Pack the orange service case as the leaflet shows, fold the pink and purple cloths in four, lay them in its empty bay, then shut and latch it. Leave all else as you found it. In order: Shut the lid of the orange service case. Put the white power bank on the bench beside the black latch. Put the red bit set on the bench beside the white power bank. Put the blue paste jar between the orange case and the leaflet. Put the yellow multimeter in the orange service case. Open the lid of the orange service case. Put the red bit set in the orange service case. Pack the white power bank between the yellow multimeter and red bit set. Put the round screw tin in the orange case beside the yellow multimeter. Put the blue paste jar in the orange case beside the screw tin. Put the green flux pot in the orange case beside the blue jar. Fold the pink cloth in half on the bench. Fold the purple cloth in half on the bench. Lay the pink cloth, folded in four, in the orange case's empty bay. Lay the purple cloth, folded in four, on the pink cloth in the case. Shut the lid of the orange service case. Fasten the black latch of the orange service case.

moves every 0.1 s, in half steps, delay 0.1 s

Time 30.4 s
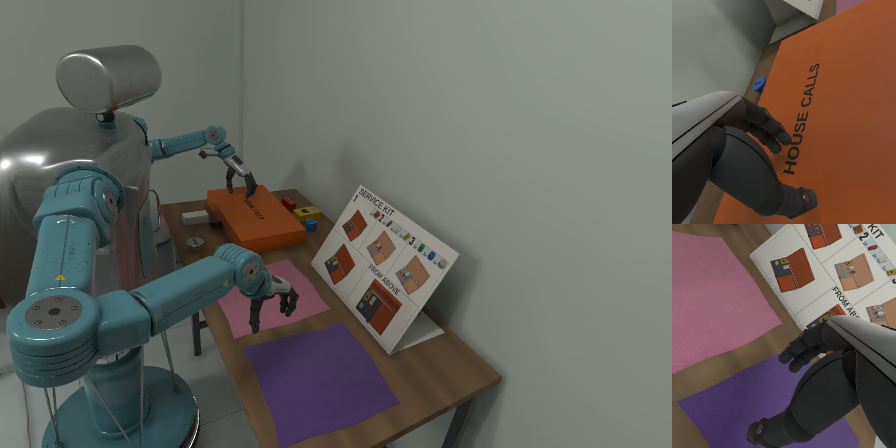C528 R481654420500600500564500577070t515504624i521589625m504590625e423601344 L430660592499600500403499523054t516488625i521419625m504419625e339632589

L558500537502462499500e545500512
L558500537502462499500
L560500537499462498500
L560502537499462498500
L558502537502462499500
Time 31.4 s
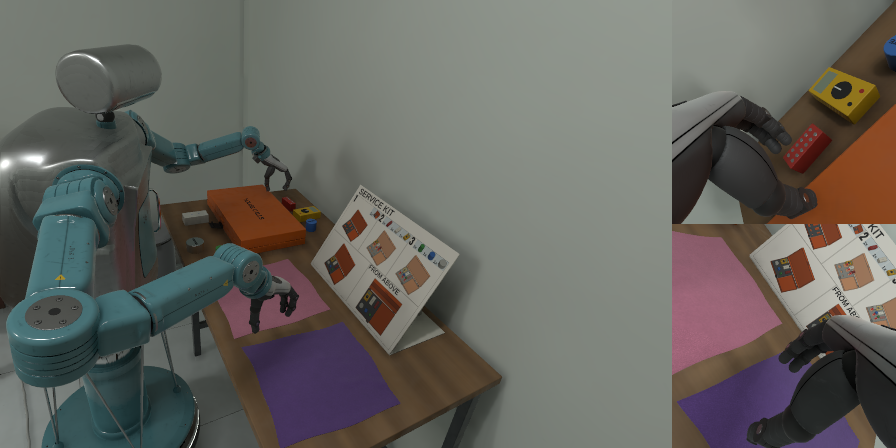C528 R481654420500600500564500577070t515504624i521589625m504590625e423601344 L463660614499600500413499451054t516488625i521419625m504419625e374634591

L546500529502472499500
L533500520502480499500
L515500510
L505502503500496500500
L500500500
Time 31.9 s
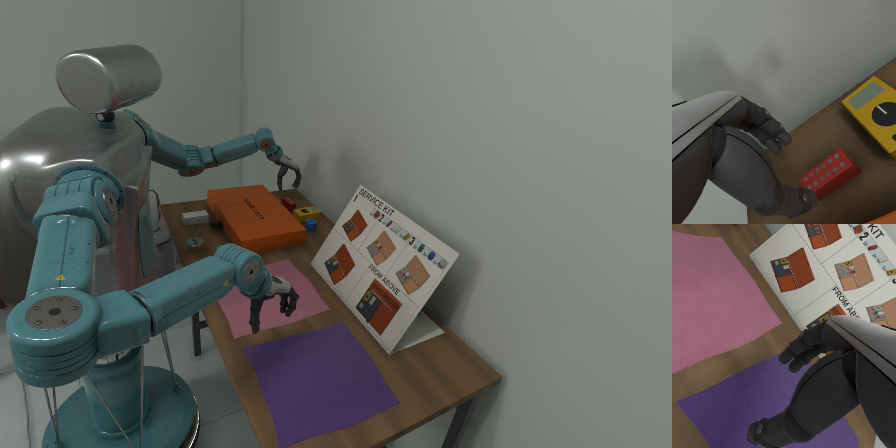C528 R481654420500600500564500577070t515504624i521589625m504590625e423601344 L470660619500600500422500438054t516488625i521419625m504419625e383633589

hold
L499504498500502500500t500496500i500503500m500504500
L503522495500504500500m500502500
L509540493500506500500t500485498i500509499m500505499
L509554493500506500500t500499500i500501500m500501500
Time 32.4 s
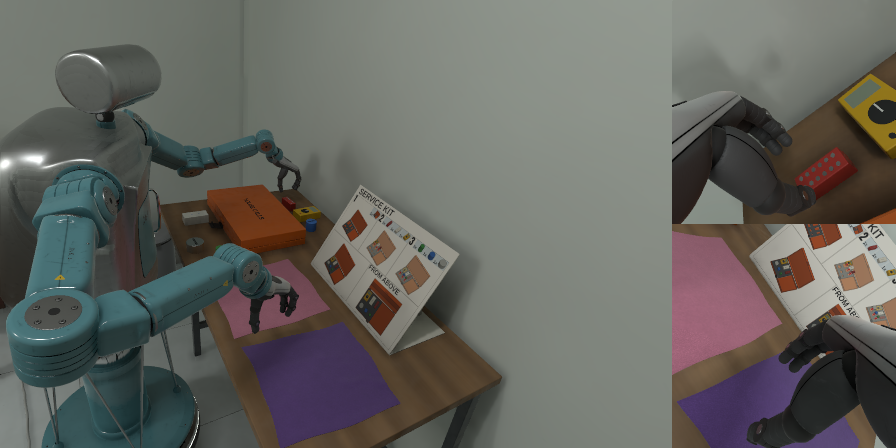C528 R481654420500600500564500577070t515504624i521589625m504590625e423600344 L471663618500600500421500439048t516485625i521422625m504421625e383634588

L507556494t500489498i500508499m500505499
L503550495500502500500t499504500i500498500m500501500
L501538498
L500522500t500506501
hold
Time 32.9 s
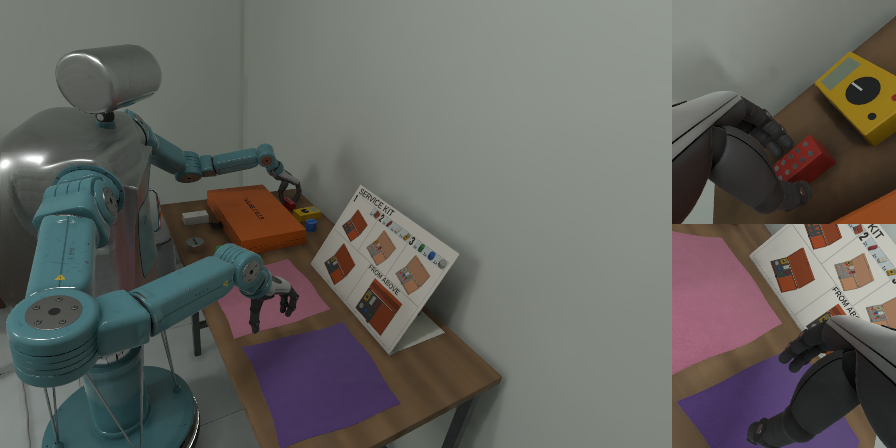C528 R481654420500600500564500577070t515504624i521589625m504590625e423600344 L472675617499600500419499441041t515481624i521425625m504424625e383638585

hold
Lt500499500
Lt500494500i500504500m500504500
hold
Li500504500m500504500
Lt500496500i500504500m500504500
Li500504500m500504500
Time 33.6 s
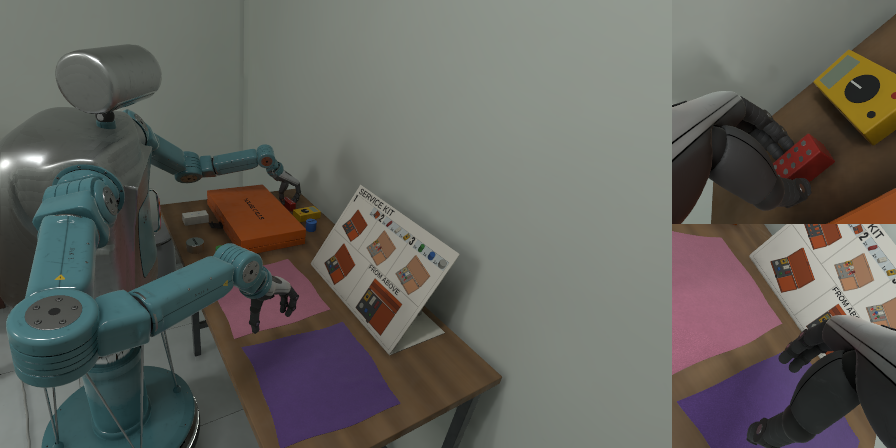C528 R481654420500600500564500577070t515504624i521589625m504590625e423600344 L472675617499600500419499441034t515477624i521428625m504429625e383638585

Lt500496500i500504500m500504500
Lt500496500i500504500m500504500
Lt500496500i500504500m500504500
Lt500496500i500504500m500504500
Lt500499500i500499500m500499500
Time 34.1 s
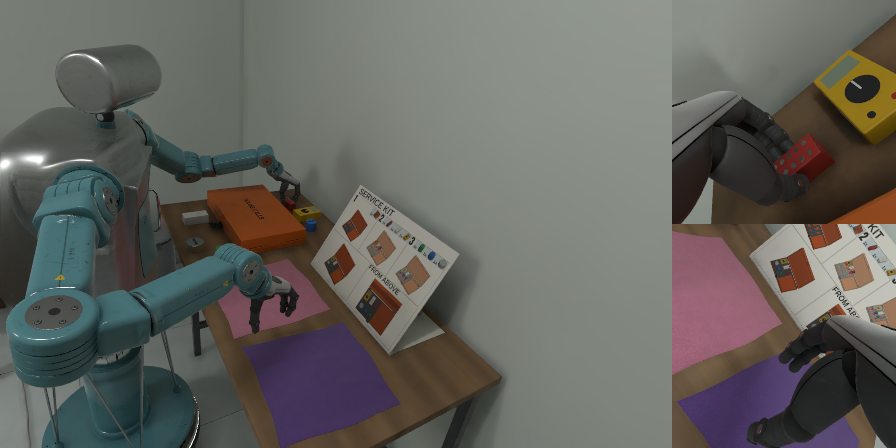C528 R481654420500600500564500577070t515504624i521589625m504590625e423600344 L472675617499600500419499441024t516473625i521434625m504434625e383638585

Lt501487496i500507498m500503499
Lt502475491i500514495m500507497
Lt503469488i499520493m500511496
Lt503472489
L500486500t503471488i499521492m500512495
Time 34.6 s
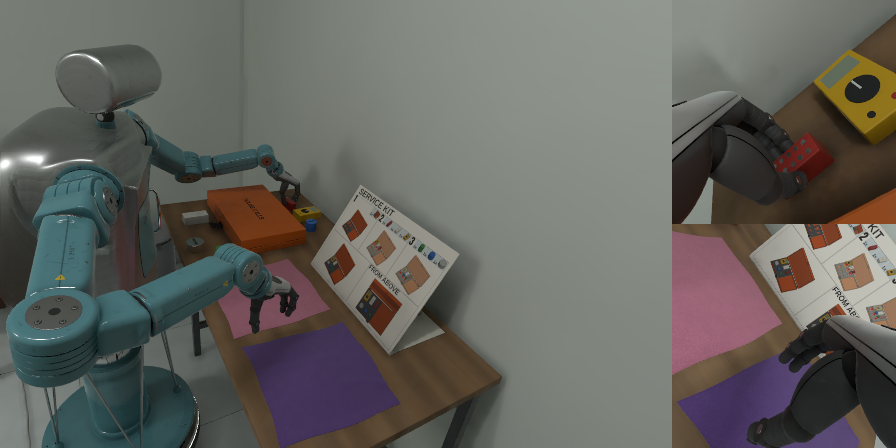C528 R481654420500600500564500577070t515504624i521589625m504590625e423601344 L472675617499600500419499441020t516469624i520435625m504434625e383638585

L500462500i500520493
L499432498m501511496
L495410497500502500500
L479412493500512500500
L454434486500524500500
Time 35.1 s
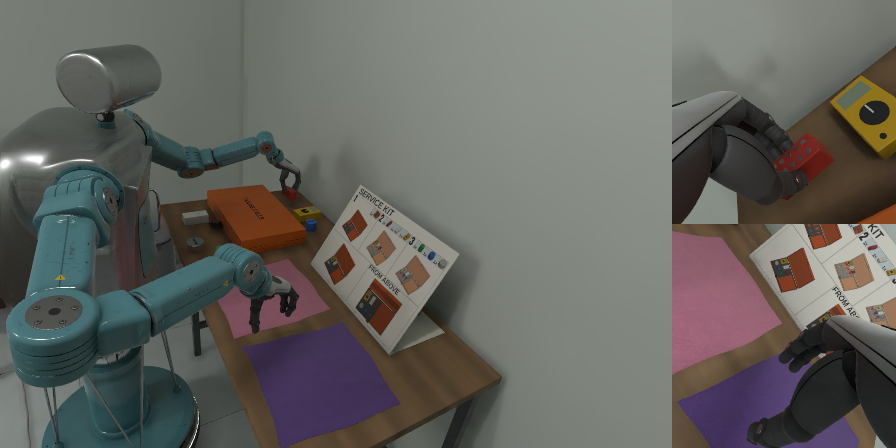C528 R481654420500600500564500577070t515504624i521589625m504590625e423600344 L471660616500600500418500442020t516469624i521435625m504435625e384634588

L436464481500534500500
L431486478500538500500
L431498476498538501500
L429502477498536501500
L429502479500538500500
